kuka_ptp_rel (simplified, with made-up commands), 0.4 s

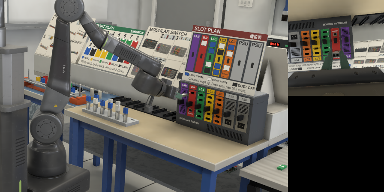R joints 52 16 99 89 37 -105, 474 -320 156, 91 -20 -36, 22 98 0, 18. Torso joints 286. Base. Camera -1108 -1046 574, 85 47 -24, 50 -86 7

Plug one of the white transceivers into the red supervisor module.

PTP_REL {A1 -1.85, A2 1.56, A3 -2.27, A4 -0.15, A5 -1.67, A6 1.18}
GRIP(0.0)
